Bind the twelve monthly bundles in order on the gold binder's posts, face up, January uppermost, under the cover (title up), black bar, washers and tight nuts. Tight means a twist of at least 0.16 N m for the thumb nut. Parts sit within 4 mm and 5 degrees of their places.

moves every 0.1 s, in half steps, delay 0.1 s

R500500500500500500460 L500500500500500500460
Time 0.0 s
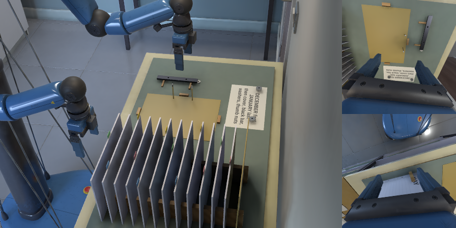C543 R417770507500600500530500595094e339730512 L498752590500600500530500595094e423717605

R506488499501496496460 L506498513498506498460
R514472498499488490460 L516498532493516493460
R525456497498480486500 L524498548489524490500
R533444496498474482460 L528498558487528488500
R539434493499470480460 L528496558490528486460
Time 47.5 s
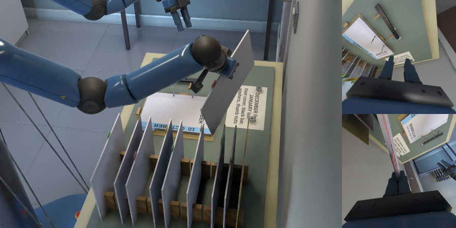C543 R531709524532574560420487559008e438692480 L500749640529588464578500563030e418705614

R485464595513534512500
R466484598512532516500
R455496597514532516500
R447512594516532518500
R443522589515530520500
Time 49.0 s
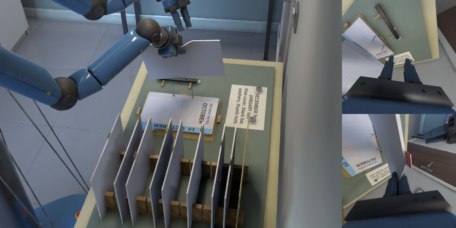C543 R495736581541570558508434575008e408713501 L500749640529588464578500563030e418705614

R488562511521512511500
R497554508518504500500
R500540500512500498500
R497528490508500497500
R494520473502500498500
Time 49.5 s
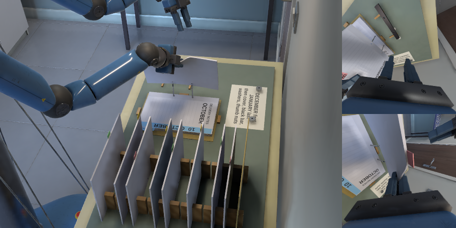C543 R494749583541564565514425565008e405716499 L500749640529588464578500563030e418705614

R490520458498500500500
R490522454494500501500
R490524456492500503500
R493524463492500503500
R494522471492500501500
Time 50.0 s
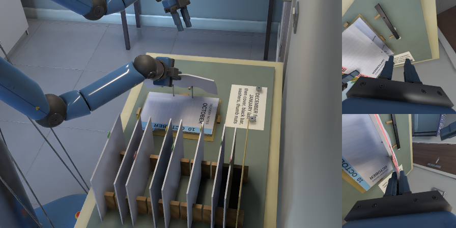C543 R492756572541567562515428568008e400719493 L500749640529588464578500563030e418705614

R496514485
R499502496498500500500
hold
hold
R496514485494500501500
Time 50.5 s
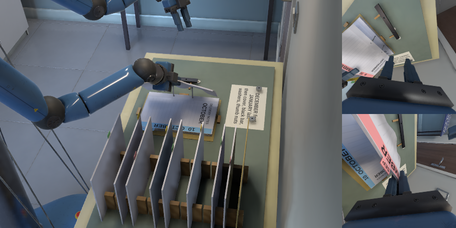C543 R491759569541569560515431570008e399720492 L500749640529588464578500563030e418705614

R494534473490500503500
R494548471486502502500
R494556473483502504500
R497572479481500504500
R500586488479500503500
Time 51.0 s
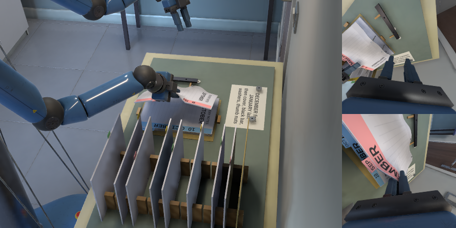C543 R489773562538578549517442579008e399720492 L500749639529588464578500563030e418705614

R501580496481500504500
R500566500485500504500
R500550500490502503500
R498534500494502501528
R500514502496500499500
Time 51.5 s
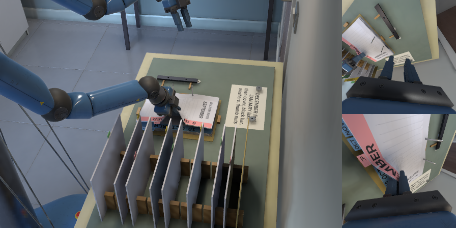C543 R489790562536585539519453586008e404716497 L500749640529588464578500563030e418705614

hold
R500500502
hold
hold
hold
